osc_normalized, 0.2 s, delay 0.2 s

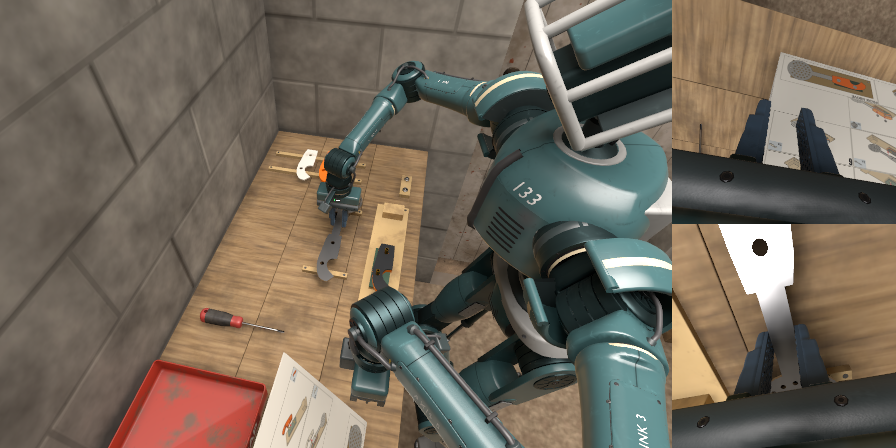R 407 -251 40, 0 1 -100, 98 -18 -1, 22. L 351 270 240, 1 0 -100, 15 99 0, 26. Base. Camera 399 502 878, 1 -66 -75, -100 -3 1

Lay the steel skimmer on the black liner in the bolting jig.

[-0.238, 0.047, 0.011, 0.000, 0.000, 0.000, 0.82, 0.000, 0.000, 0.000, 0.000, 0.000, 0.000, 0.53, 0.000, 0.000, 0.000]
